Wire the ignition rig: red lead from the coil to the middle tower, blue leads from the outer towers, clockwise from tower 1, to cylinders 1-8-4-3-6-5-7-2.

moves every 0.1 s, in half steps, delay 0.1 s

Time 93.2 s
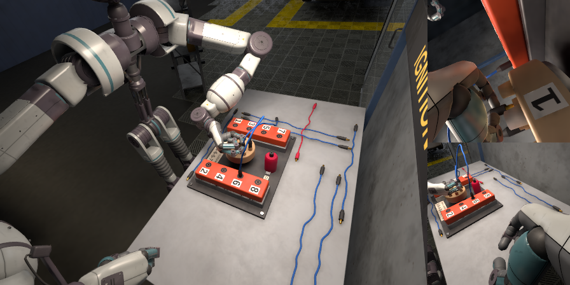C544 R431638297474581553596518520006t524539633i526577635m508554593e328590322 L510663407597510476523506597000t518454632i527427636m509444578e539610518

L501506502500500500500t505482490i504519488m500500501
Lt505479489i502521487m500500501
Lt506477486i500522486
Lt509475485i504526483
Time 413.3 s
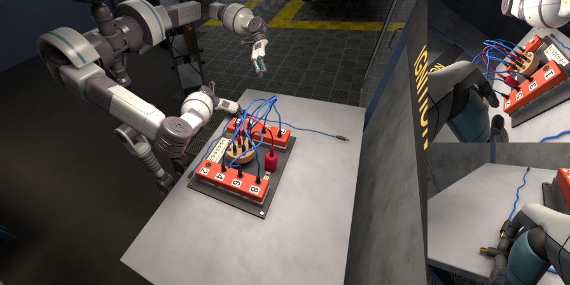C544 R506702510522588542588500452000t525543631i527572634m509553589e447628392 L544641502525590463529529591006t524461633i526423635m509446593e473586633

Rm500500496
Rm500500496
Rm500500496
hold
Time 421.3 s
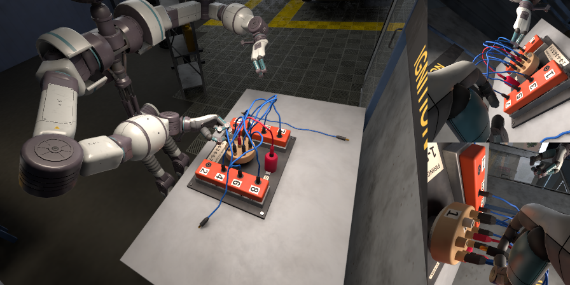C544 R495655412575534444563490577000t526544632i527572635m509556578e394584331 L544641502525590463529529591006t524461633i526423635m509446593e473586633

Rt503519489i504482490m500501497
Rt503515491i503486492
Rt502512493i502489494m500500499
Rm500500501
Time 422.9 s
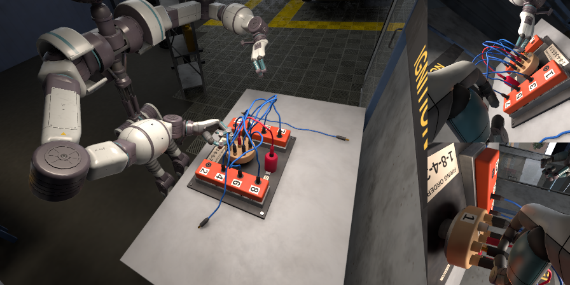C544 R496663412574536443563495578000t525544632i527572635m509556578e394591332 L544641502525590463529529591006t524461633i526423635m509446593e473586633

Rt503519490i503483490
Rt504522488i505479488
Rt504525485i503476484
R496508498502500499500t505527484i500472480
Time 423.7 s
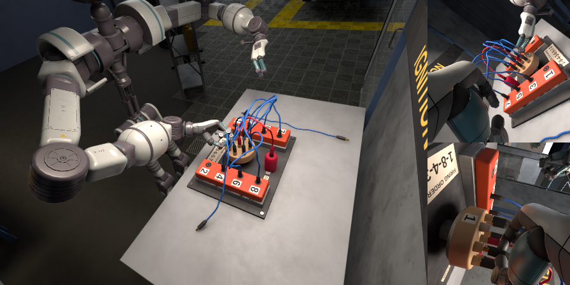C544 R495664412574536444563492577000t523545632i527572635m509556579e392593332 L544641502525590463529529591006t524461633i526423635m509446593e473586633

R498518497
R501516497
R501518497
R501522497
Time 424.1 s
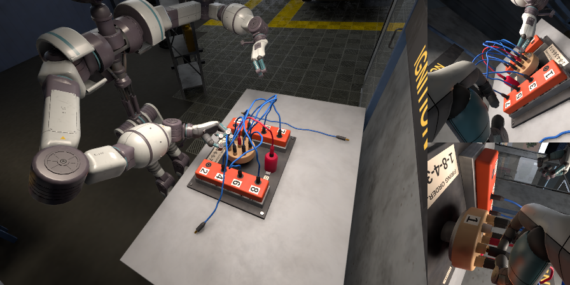C544 R495665412575536444563490577000t523545632i527573635m509556579e391595332 L544641502525590463529529591006t524461633i526423635m509446593e473586633

R499524496t506526483i506473481
R499528496
R499528496
R501524494
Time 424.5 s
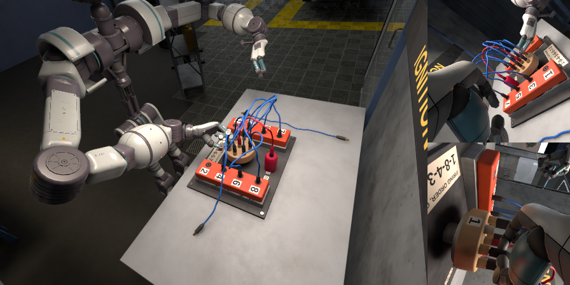C544 R495667413575536444563489577000t521545631i527573635m509556579e391596332 L544641503525590463529529591006t524461633i526423635m509446593e473586633

hold
hold
hold
R498508494e502496499
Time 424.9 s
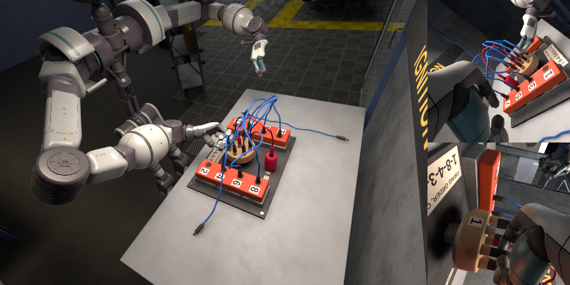C544 R495667413575536444563489577000t520546631i527573635m509556579e391597332 L544641503525590463529529591006t524461633i526423635m509446593e473586633

R498498494e501490497
R499496496
R499498496499500498500
hold
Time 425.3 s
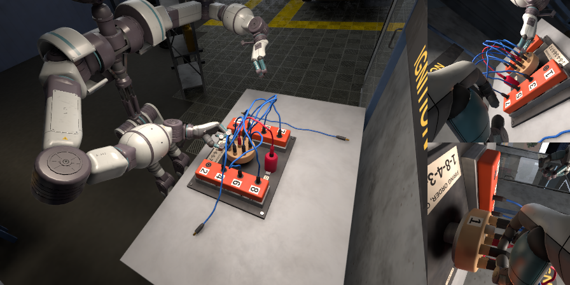C544 R495667412574537444563490577000t522545632i527573635m509556579e391595332 L544641502525590463529529591006t524461633i526423635m509446593e473586633

hold
R500500500500500500500
hold
hold
hold
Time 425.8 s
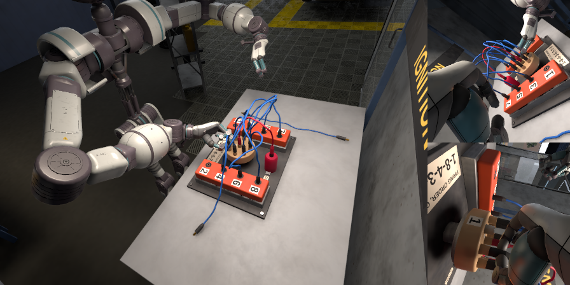C544 R495666412575536444563490577000t522545632i527573635m509556579e392596332 L544641502525589463529529591006t524461633i526423635m509446593e473585633

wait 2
R500500500
hold
Rt505525484i505474482
R499500498t502513494i502486493
R499500496t500499500i500499500
Ri500501500
hold
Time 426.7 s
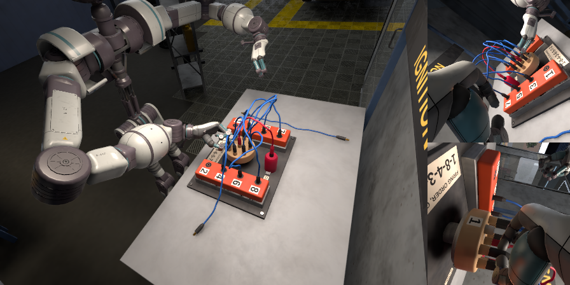C544 R495666413575536444562490577000t522544632i527574636m509556579e391596332 L544641502525590463529529591006t524461633i526423635m509446593e473586633

R499502496t500499500
Ri500500499
Rt500496500i500503500
Rt500496500
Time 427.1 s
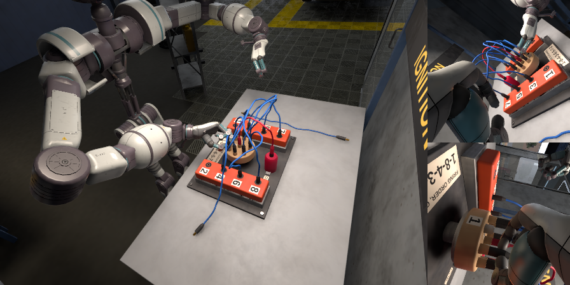C544 R495666412575536444563490577003t522543632i527576635m509556579e391596332 L544641502525590463529529591006t524461633i526423635m509446593e473586633

Rt500497500i500503500
hold
Ri500500499
R500502500i500499500
R495500503
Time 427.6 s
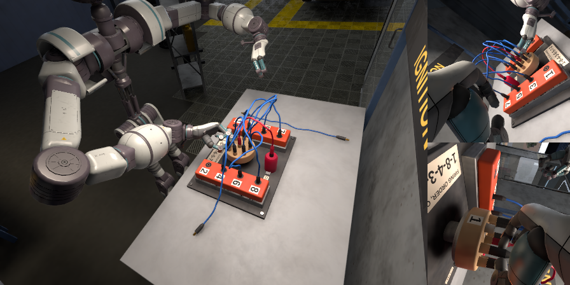C544 R495666412575536444563490577008t522539632i527579635m509556579e391595332 L544641502525590463529529591006t524461633i526423635m509446593e473586633

R485494510
R475488514501500502500i500499500
R471484514502500506500t501500500m500499504
R472482501504502514500t501500501m500500507e492468491
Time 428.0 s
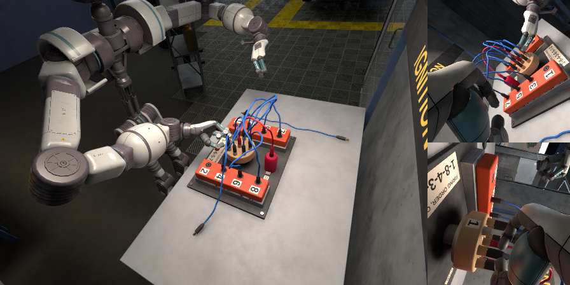C544 R492665414574537444563490577007t522539632i527578635m509556579e390596331 L544641502525590463529529591006t524461633i526423635m509446593e473586633

R477478486505502523500t501500501i499500500m500500507e487444487
R481476471508504531500t501500501m500500508e479426483
R482476464511506536500m500500507e476416485
R482478462513508539500t501500500m500499506e478410488
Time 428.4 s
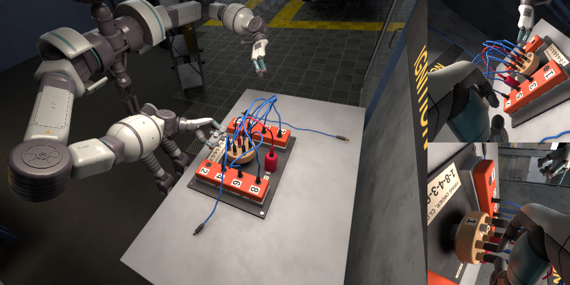C544 R487661411566552445565497576007t523539633i526577635m509555588e387586329 L544641502525590463529529591006t524461633i526423635m509446593e473586633

R484476460513508539500e481408493
R484478460513510539500e483408496
R484478460515512538500e483416499
R487474461515512538500e477434501
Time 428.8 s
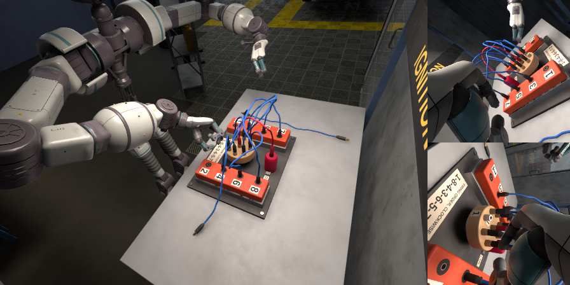C544 R482658403546572448569508572006t524539633i526578635m509554592e382568327 L544641502525590463529529591006t524461633i526423635m509446593e473586633

R486478459515512538500e477442501
R486478459515514538500e483446504
R486482459514514536500e485460503
R487484458515510533500e478480500
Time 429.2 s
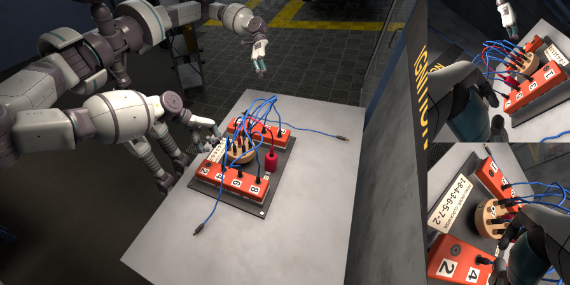C544 R478654395521586453571519567006t524539633i526578635m509554592e377556327 L544641502525590463529529591006t524461633i526423635m509446593e473586633

R488490455514504529500e473498496
R487496454514498525500e472504494
R485502455511492521500e475502495
R485506455511486517500
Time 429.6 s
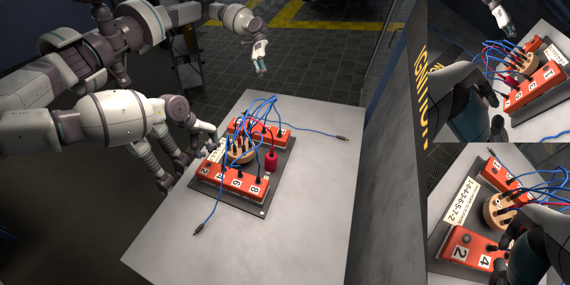C544 R474652387504592462568526569006t524539633i526578635m509554592e372554326 L544641502525590463529529591006t524461633i526423635m509446593e473586633

R485512455510480515500
R487520454509474511500
R487522451510468508500
R487524451509466506500
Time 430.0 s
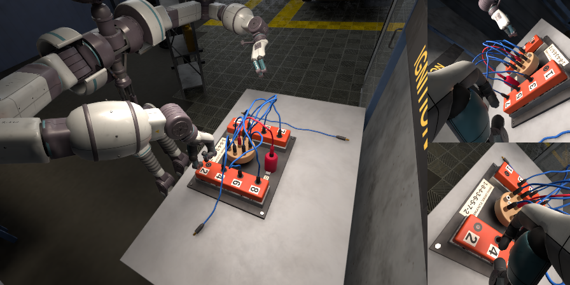C544 R471655377501595469553526581006t524539633i526578635m509554592e366556325 L544641502525590463529529591006t524461633i526423635m509446593e473586633

R486524452508464505500e489520498
R487526454506462506500
R489526457508462505500
R490528459508464505500
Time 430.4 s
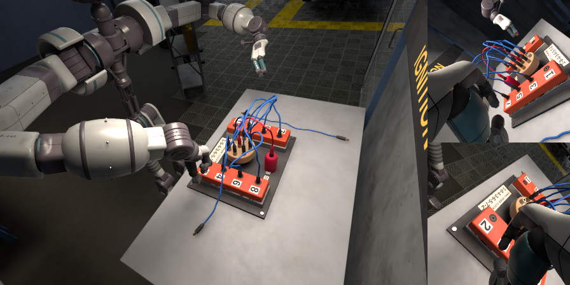C544 R468660368505597475529522593006t524539633i526578635m509554592e363561324 L544641502525590463529529591006t524461633i526423635m509446593e473586633

R491526456507464503500
R492526458506462501500
R491528461507462500500e514516500
R492528462507462500500
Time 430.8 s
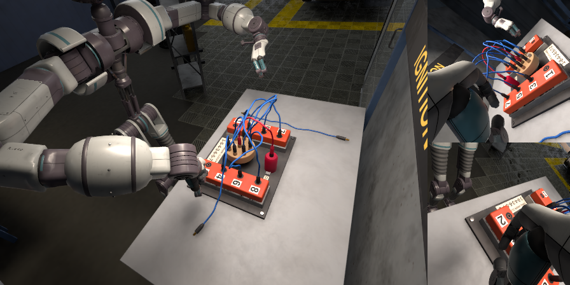C544 R466666359510598483503517598006t524539633i526578635m509554592e363567324 L544641502525590463529529591006t524461633i526423635m509446593e473586633

R493528464507460500500
R494528466507460500500
R496528464509462499500
R495526463509462499500e529514505
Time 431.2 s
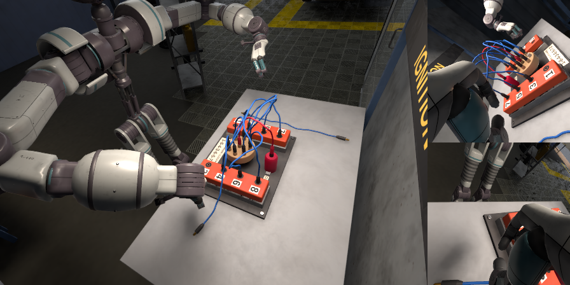C544 R465672352514599492475511596006t524539633i526578635m509554592e367571324 L544641502525590463529529591006t524461633i526423635m509446593e473586633

R493528464508462502500
R496528464507462503500
R494532466507462503500
R498532468507464503500
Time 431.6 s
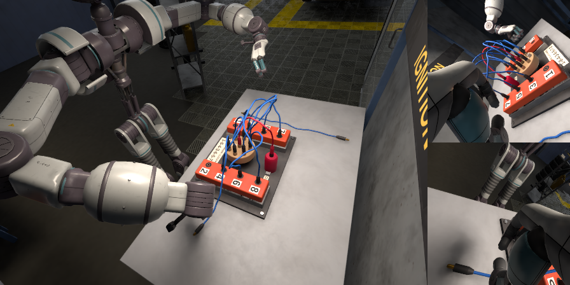C544 R463678345514599503449505586006t524539633i526578635m509554592e374575325 L544641502525590463529529591006t524461633i526423635m509446593e473586633

R498534471507468503500e541516509
R497538478504474502500e539516508
R497538485501482502500e529516508
R499528491500490500500
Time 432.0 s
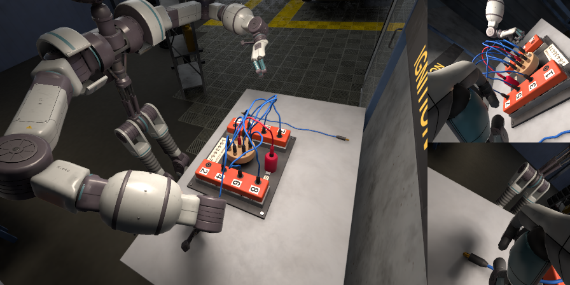C544 R463685340511599511432500573006t524539633i526578635m509554592e382579327 L544641502525590463529529591006t524461633i526423635m509446593e473586633

hold
hold
R500500500
hold
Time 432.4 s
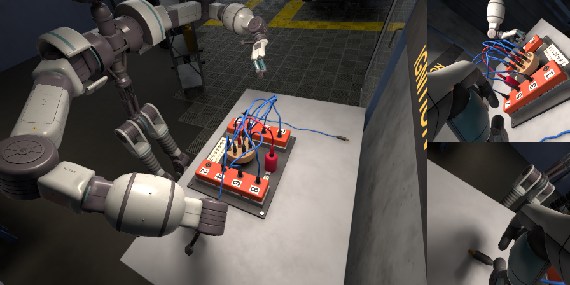C544 R462687339511599511430500571006t524539633i526578635m509554592e384581327 L544641502525590463529529591006t524461633i526423635m509446593e473586633

R500506500496500505500
R498514501489498512500
R499524503481496519500
R499530503475496524500
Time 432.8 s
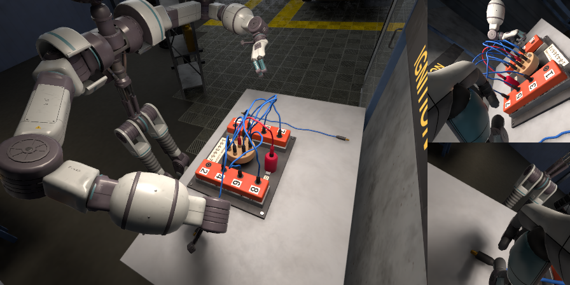C544 R462689339506600506429500571006t524539633i526578635m509554592e386581328 L544641502525590463529529591006t524461633i526423635m509446593e473586633

R499532506471498526500e566502521
R499532506473498525500e566504524
R499532503479498519500e555510522
R501532502489498512500e538516518
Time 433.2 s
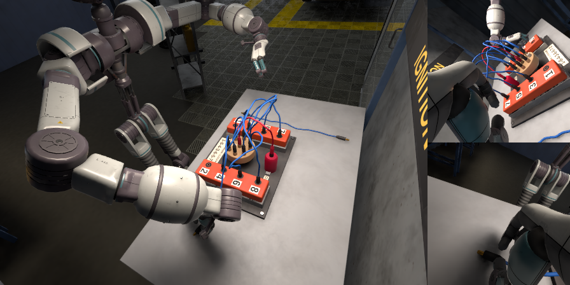C544 R461696339488599488428500569006t524539633i526578635m509554592e398582332 L544641502525590463529529591006t524461633i526423635m509446593e473586633

R501528502494500506500
R502520503
R502512503
hold
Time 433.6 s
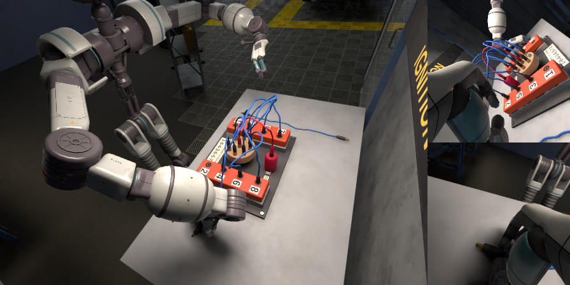C544 R461701339485597484428500569006t524539633i526578635m509554592e404585335 L544641502525590463529529591006t524461633i526423635m509446593e473586633

hold
hold
Rt500499501
Rt500503501i501496500
Rt500504500i501495500
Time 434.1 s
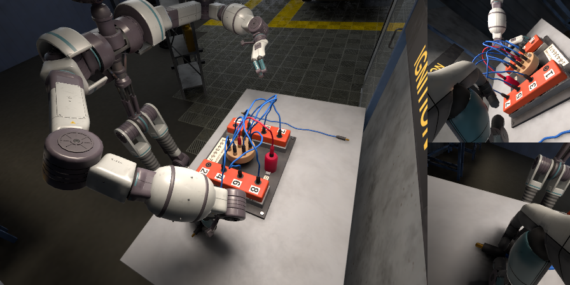C544 R461701339485597484428500569006t524539633i526577635m509554592e404585335 L544641502525590463529529591006t524461633i526423635m509446593e473586633

hold
Rt499499500i500495500
Rt500505498i501494497
Rt502517492i503484491m500500497
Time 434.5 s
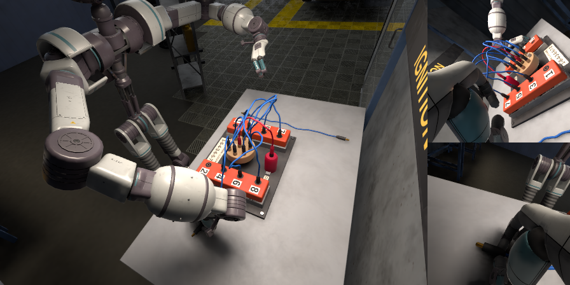C544 R461701339485597484428500569001t525542633i527573635m509554592e404585335 L544641502525590463529529591006t524461633i526423635m509446593e473586633

Rt504528485i506475483m500499496
Rt504527485
Rt503519490i503484491m500500496
Rt503516492i503486493m500500496
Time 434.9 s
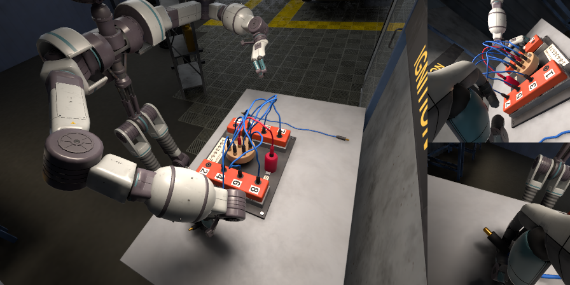C544 R461702339485598484428500569000t525550630i528565631m509554589e404586335 L544641502525590463529529591006t524461633i526423635m509446593e473586633

Rt499495503i499503504m499501505
Ri499500503
Ri500499502
Ri500496500
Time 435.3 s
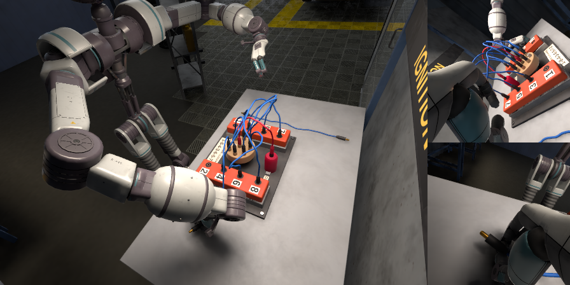C544 R461702339485598484428500569000t524548632i528566635m508554591e404586335 L544641502525590463529529591006t524461633i526423635m509446593e473586633

Rt501502500i501498499
Rt502515493i503488492m500500498
Rt504525486i505479484m501500496
Rt505527483i506476481
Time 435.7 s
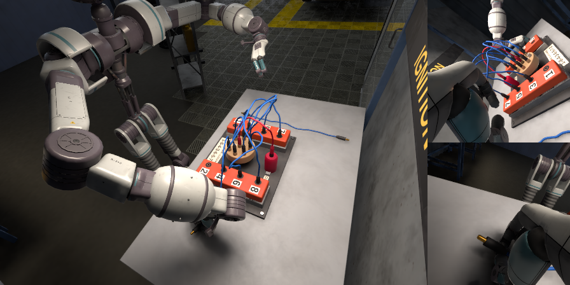C544 R461701339485598484428500569000t524548632i528563635m508554592e404586335 L544641502525590463529529591006t524461633i526423635m509446593e473586633

Rt505528482m500500496
Rt506529481i506475480m500500496
Rm500500496
Rm500500496
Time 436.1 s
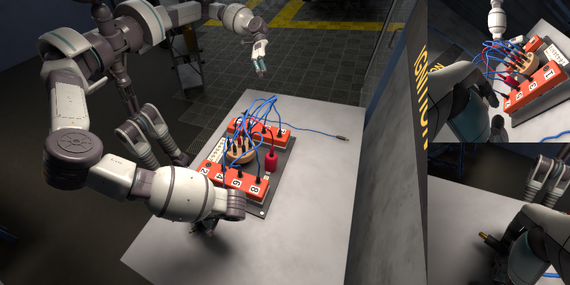C544 R461701339485598484428500569000t524549632i528563634m509555587e404585335 L544641502525590463529529591006t524461633i526423635m509446593e473586633

Ri506474479m500500496
Rm500500496
Rm500500496
Rt506529480m500501497
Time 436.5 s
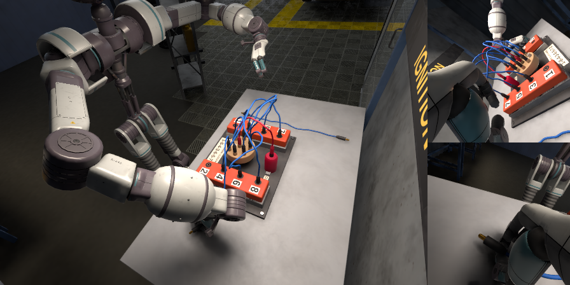C544 R461701339485598484428500569000t524550632i528563634m509555582e404585335 L544641502525590463529529591006t524461633i526423635m509446593e473586633

hold
hold
hold
R500488500
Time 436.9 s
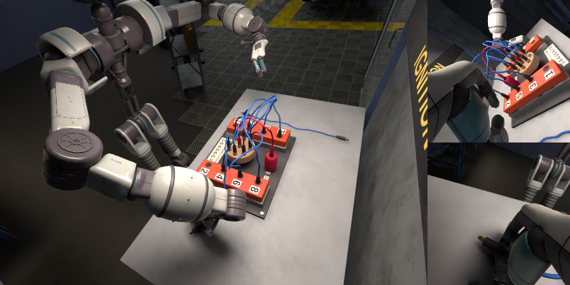C544 R461701339485598484428500569000t524550632i528563634m509556579e404585335 L544641502525590463529529591006t524461633i526423635m509446593e473586633

R499474503
R493462514502504496500t506528481i506475480
R482460531503510493500t505524484i505478483m500501498e458468480
R467464555504518488500t504521487i504481486m500501497e434468471
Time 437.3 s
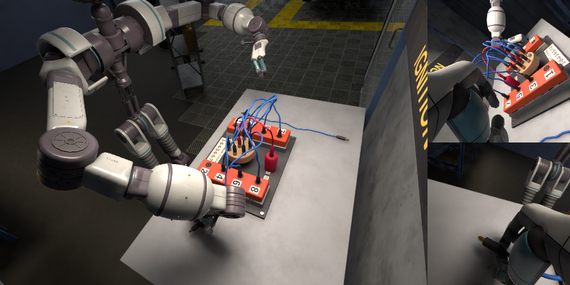C544 R461697340486598485428501570000t524550633i528563634m509556579e402583334 L544641502525590463529529591006t524461633i526423635m509446593e473586633

R459472577508526483500t503517490i503484489e413474468
R454478587509530480500i503484490m500500499e399484470
R455480584507530478500t504521488i504481487m500500501e400488474
R474486555506520487500t505524485i505479484m500499502
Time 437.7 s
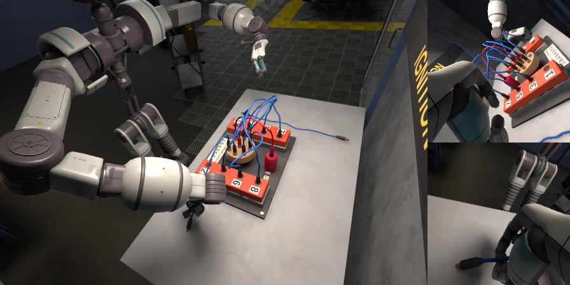C544 R454691355495599489441506581000t524550633i529563634m509557576e385577328 L544641502525590463529529591006t524461633i526423635m509446593e473586633

R490496521t505526483i505476482
R501502502504502499500t506529480i506474479
hold
Ri506474478
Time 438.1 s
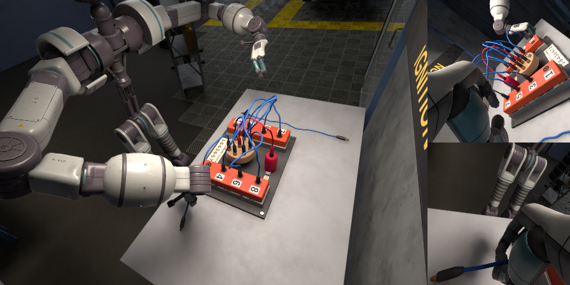C544 R450689362500600492449507586000t524550633i528563635m509556578e377576326 L544641502525590463529529591006t524461633i526423635m509446593e473586633

hold
hold
hold
hold
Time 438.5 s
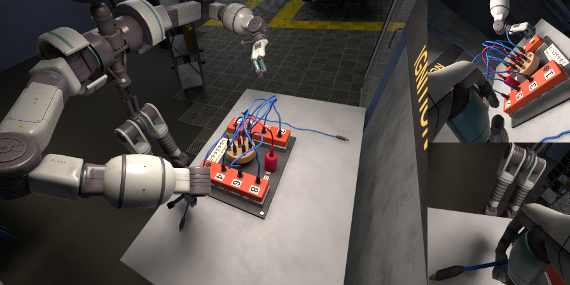C544 R450689362500600492449507586000t524550633i528563635m509556578e377577326 L544641502525590463529529591006t524461633i526423635m509446593e473586633

hold
hold
hold
hold
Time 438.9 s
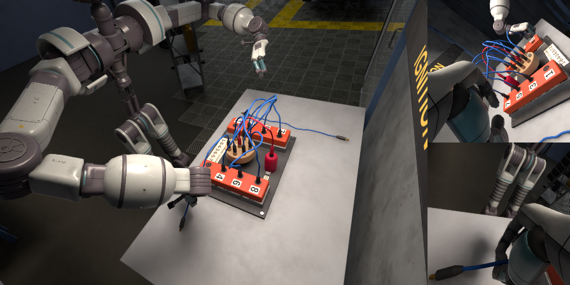C544 R451689362500600492449506586000t524550633i528563635m509556578e377577326 L544641502525590463529529591006t524461633i526423635m509446593e473586633

hold
hold
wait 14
R497474502501498497500t506527481i506475480m500500501
R495448503502496496500t504516489i503487489m500499505
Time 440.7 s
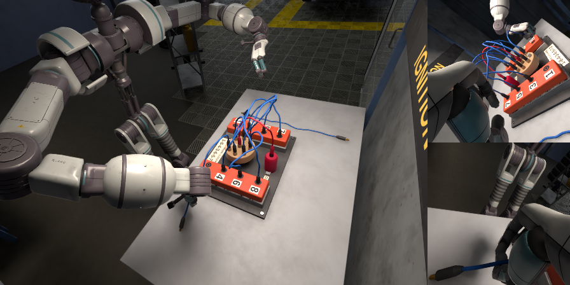C544 R450689362500600492449507586000t524550633i528563635m509556578e377577326 L544641502525590463529529591006t524461633i526423635m509446593e473586633

R491432501503492493500t501498498i499505498m500501509
R487436499506488494500t501489501i498514501m500499512e468472495
R488450493507484496500i498514502m500497507
R490466485509482496500t500489502m500499505
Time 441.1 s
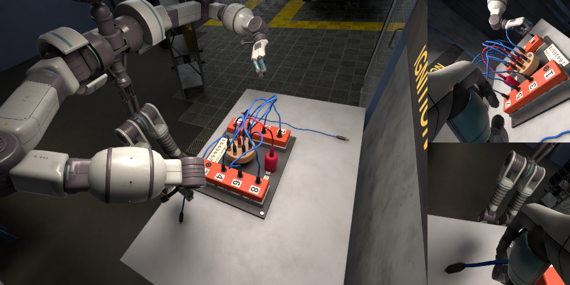C544 R449677362505600495444507583000t524548632i528568633m509555587e370572324 L544641502525590463529529591006t524461633i526423635m509446593e473586633

R490486480509478496500t500493501m500500503
R491498475511474495500t500498500
R490514470512470497500t500501500
R490524463511466498500
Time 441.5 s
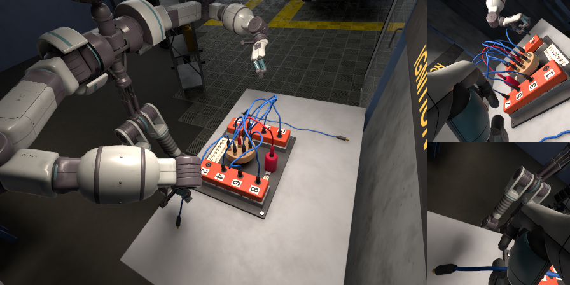C544 R447673359509600503432504573009t524537634i526578635m509554592e367571324 L544641502525590463529529591006t524461633i526423635m509446593e473586633

R492530462511464498500e518510502
R494530461508464497500e521506503
R495532463508468497500e519508504
R496534469505472497500
